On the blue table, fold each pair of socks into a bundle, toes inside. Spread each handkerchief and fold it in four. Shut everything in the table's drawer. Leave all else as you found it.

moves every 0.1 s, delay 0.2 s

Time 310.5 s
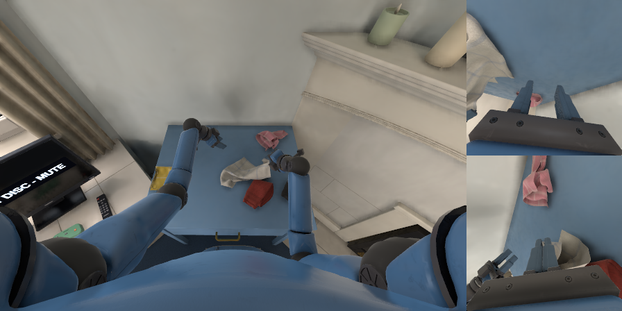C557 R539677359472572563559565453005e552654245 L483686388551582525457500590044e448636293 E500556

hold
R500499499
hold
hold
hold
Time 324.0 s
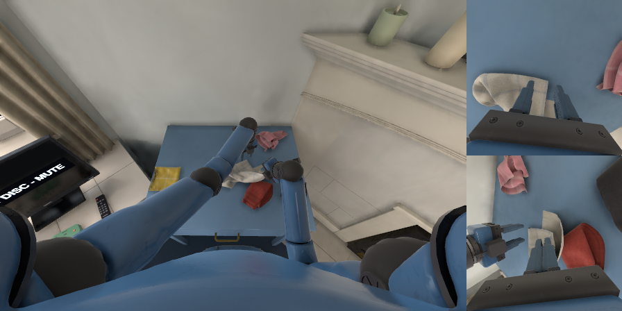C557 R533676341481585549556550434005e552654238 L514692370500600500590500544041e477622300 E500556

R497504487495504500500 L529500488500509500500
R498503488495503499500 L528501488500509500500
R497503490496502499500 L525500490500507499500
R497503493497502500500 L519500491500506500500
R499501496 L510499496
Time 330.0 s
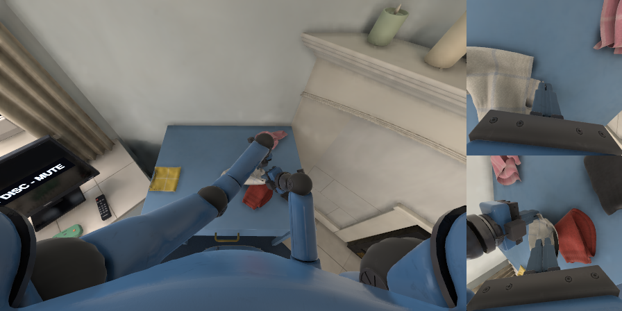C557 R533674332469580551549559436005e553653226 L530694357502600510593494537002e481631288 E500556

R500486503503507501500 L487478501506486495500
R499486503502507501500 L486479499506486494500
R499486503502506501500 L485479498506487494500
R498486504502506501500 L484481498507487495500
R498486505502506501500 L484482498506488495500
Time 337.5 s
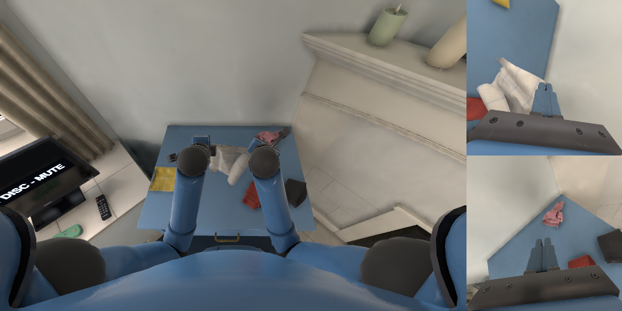C557 R526631345515564575586529458005e544653254 L472631345499567574499426567002e451653254 E500556

B497505500
B491512500
B485521500
B480529500
B476534500
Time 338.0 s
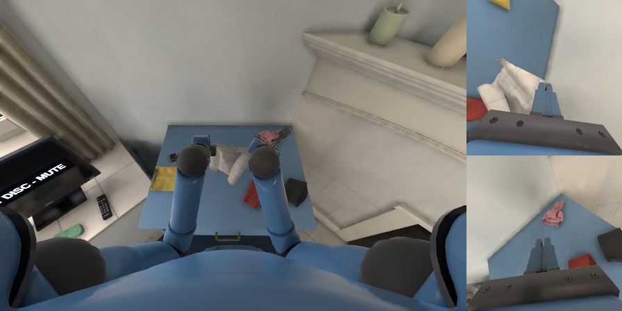C557 R526632345515565575586529458005e543652253 L472631344499567574500426567002e450653253 E500556

B474537500
B474537501
B475535500
B478530500
B483525500
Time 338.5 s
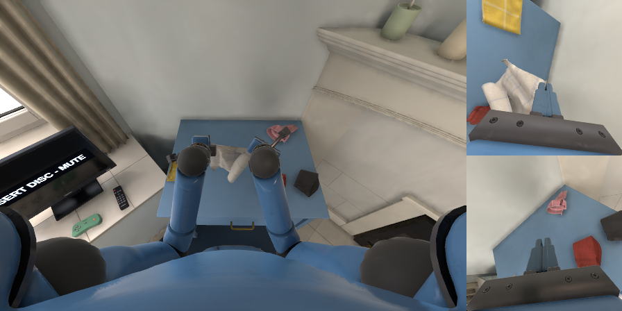C557 R527631345515564575586529458005e545653255 L473631345500567574499426567002e452653254 E500556

B488518500
B493509500
hold
hold
hold
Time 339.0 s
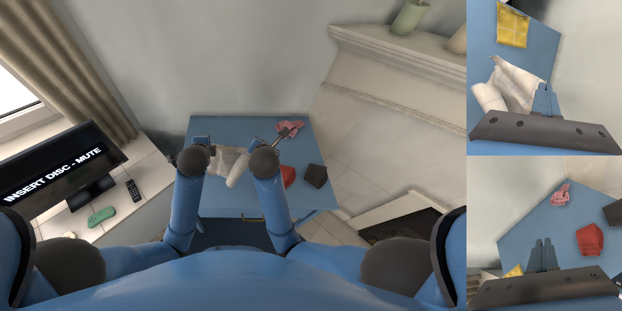C557 R527631345516564575586528458005e545653255 L473631345500567574499426567002e453653255 E500556

hold
hold
hold
hold
hold
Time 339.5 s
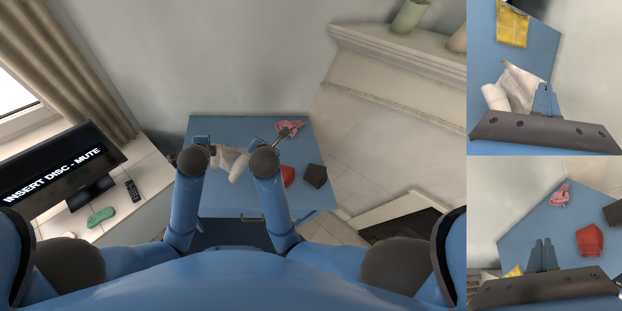C557 R526631345515564575586529458005e544653254 L472631345499567574499426567002e451653254 E500556

hold
hold
hold
hold
hold
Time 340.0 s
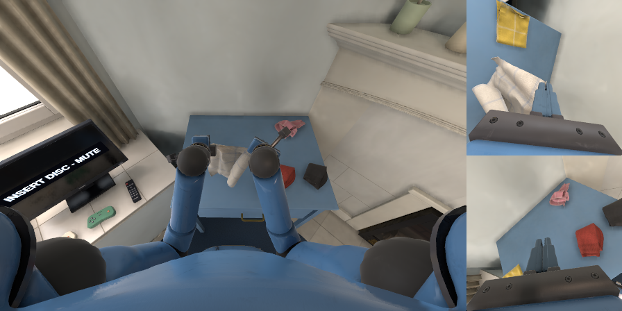C557 R526631345515564575586529458005e544653254 L472631345499567574499426567002e451653254 E500556

hold
hold
hold
hold
hold
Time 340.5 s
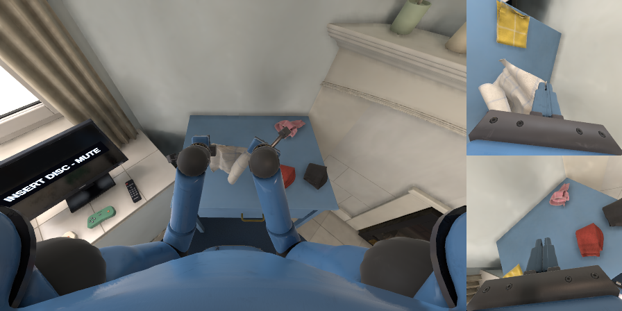C557 R526631345515564575586529458005e544653254 L472631345499567574499426567002e451653254 E500556

hold
hold
hold
hold
hold
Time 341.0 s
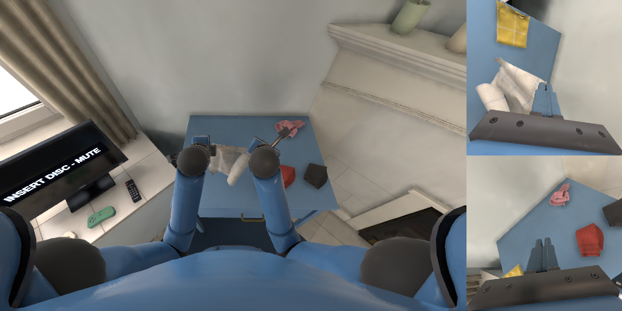C557 R526631345515564575586529458005e544653254 L472631345499567574499426567002e451653254 E500556

hold
hold
hold
hold
hold
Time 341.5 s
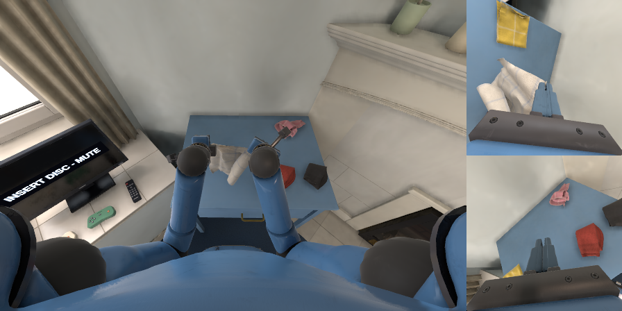C557 R526631345515564575586529458005e544653254 L472631345499567574499426567002e451653254 E500556

hold
hold
hold
hold
hold
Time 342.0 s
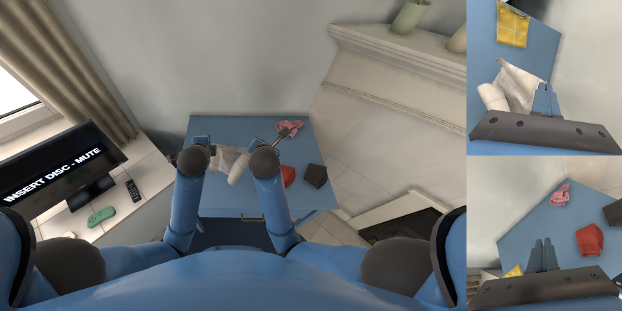C557 R526631345515564575586529458005e544653254 L472631345499567574499426567002e451653254 E500556

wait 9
R500502500 L500502499
R500512499498502503500 L500512498497500500500
R500522497496505506500 L500523497493500500500
R500528497495506508500 L500528496491500500500
R499530499495506508500 L500529497491500500500
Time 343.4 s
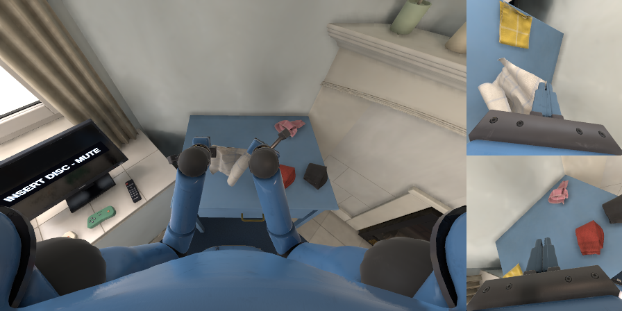C557 R526635345515566573584530455005e545653253 L473635344499569572499428569002e451653253 E500556

R499529504496505507500 L500527502492500500500
R500527509496505507500 L500524507491500500500
R500525514496505506500 L500521512491500500500
R499524518496504506500 L500520516492500500500
R499523519497503505500 L500520517493500500500
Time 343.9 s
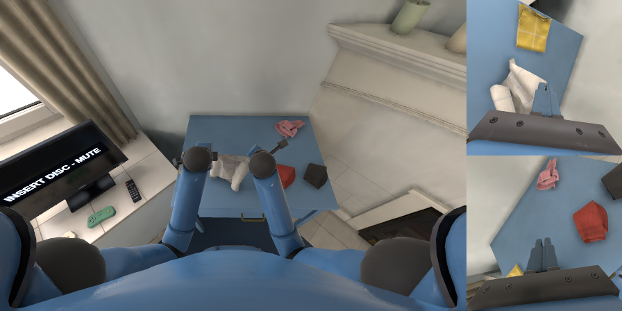C557 R526650347513574566574537444005e547653250 L473649346499580559500441580002e450653253 E500556

R500522519497504505500 L501520517493500500500
R500522518497504505500 L500519516493500500500
R500523516497503505500 L500519515493500500500
R499523516498503505500 L500518515493499500500
R499522517498504505500 L501518515493500500500
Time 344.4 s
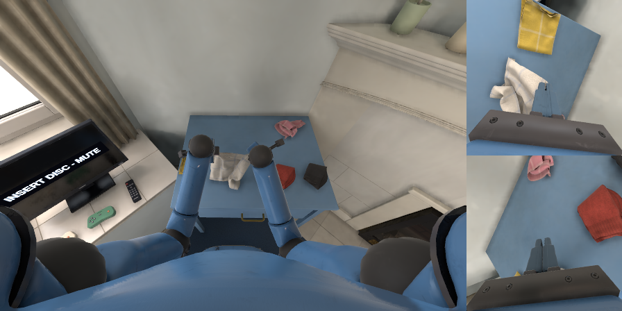C557 R526664357510579560566540436005e546653255 L473661355499588547500453588002e452651261 E500556

R499522517497504505500 L501518515493500500500
R499522517497503505500 L501518515493500499500
R499522517497503504500 L500518514493500499500
R499522517497503504500 L500518514493500500500
R499522517498503504500 L501518514493500500500
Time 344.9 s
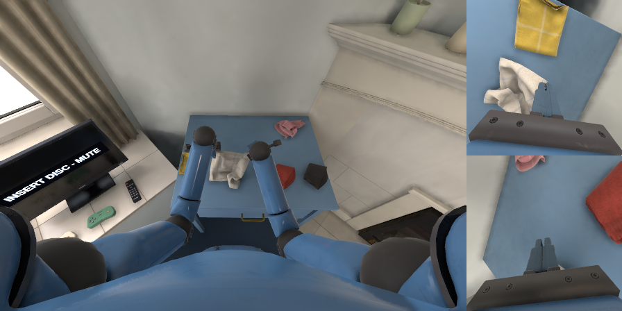C557 R525676367506583555558542430005e545651261 L473671363500594535499465594002e453648271 E500556

R499523518498503505500 L501517514493500500500
R499524519497503505500 L500518514494500500500
R498525520497503504500 L500519514495500500500
R498525520498503504500 L501519513495500500500
R498523518498503504500 L501517513495500500500
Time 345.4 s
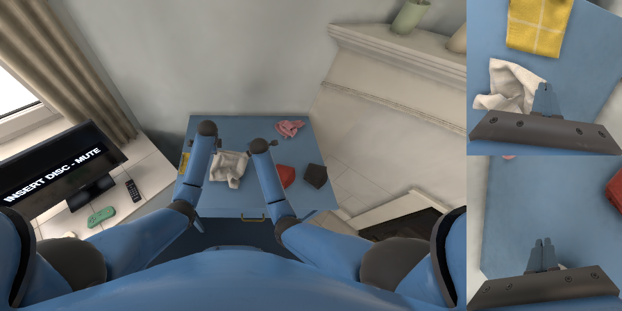C557 R525689377502587550550542424005e544649270 L473682371500597522499478597002e455643281 E500556

R499519515498503503500 L501514511495500500500
R500515511499502503500 L500511508496500500500
R500508506 L500506504
hold
R500499499
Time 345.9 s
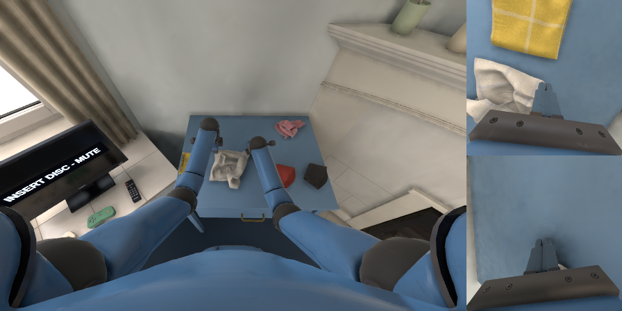C557 R524701385499588547543543420005e543644279 L473690377500599514499486599002e456637290 E500556

hold
hold
hold
hold
hold
R500499500499501500510
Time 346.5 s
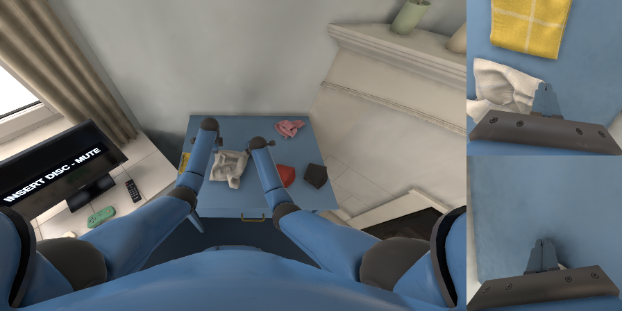C557 R524701385499588547543543421005e543644280 L473690377500599514499486599002e456637291 E500556

R500499500498501500519
R499498500497500500500
R499498500496500500531
R500497500496500500500
R500496500496500500506
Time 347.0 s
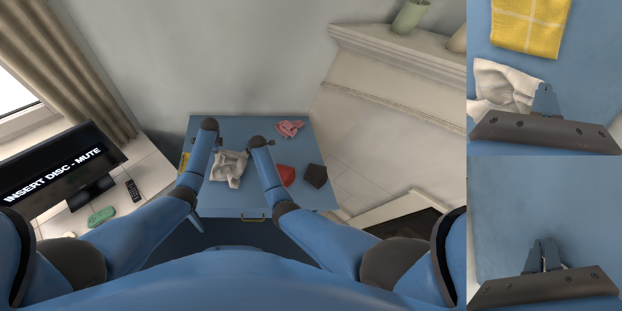C557 R524700386500589545543541419018e542643282 L473690377500599514499486599002e456637291 E500556

R499494498491500500500
R499491498485500500503
R499487498483500500500
R499484498483500500500
R499484497485500500500
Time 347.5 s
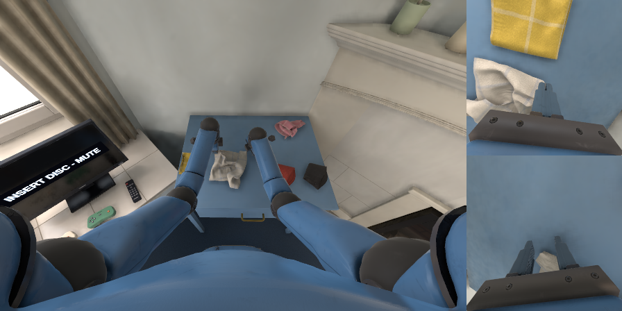C557 R524698385500595530543528414042e541639290 L473690377500599514499486599002e456637291 E500556

R500486497488500500500
R500492498493500500500
R500497500498500500503
hold
R500499500
